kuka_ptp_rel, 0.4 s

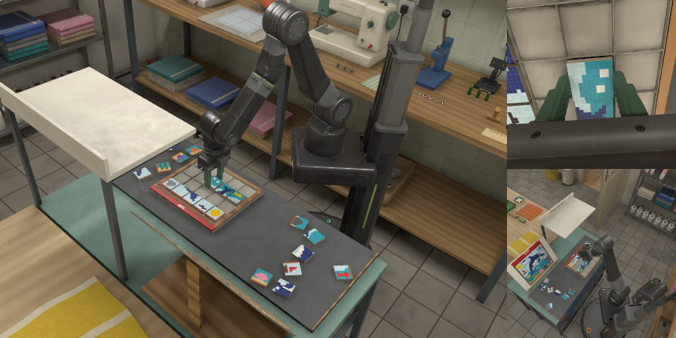R joints -38 43 98 0 39 -103, 451 229 48, 0 0 -100, -63 -78 0, 47. Torso joints 452. Base. Camera 359 1421 1081, -2 -77 -63, -100 -2 6

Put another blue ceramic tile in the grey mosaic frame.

PTP_REL {A1 -0.06, A2 0.57, A3 0.12, A4 0.00, A5 -0.56, A6 0.07}
GRIP(62.1)
